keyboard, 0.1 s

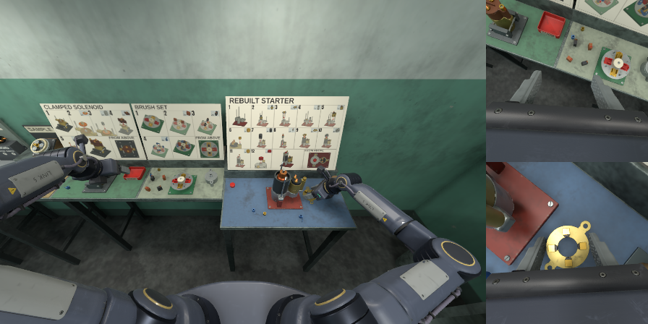R 331 732 514, -34 86 37, 73 0 68, 65. L -471 490 429, -14 82 56, 97 0 25, 76. Base. Head 0 45. Camera 749, 0 71 71, 100 0 0

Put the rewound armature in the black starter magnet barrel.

R> z15
